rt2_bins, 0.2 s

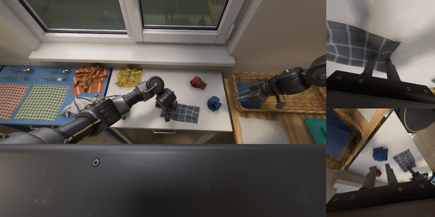R 444 -378 980, 24 33 -91, -80 60 0, 28. L 464 -21 816, 25 -4 -97, 18 98 0, 30. Base. Head 0 64. Camera 111 0 1539, 44 0 -90, 0 -100 0

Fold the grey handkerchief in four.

0 128 128 128 128 128 128 191 128 128 128 128 129 128 194 128 128 128 128 128
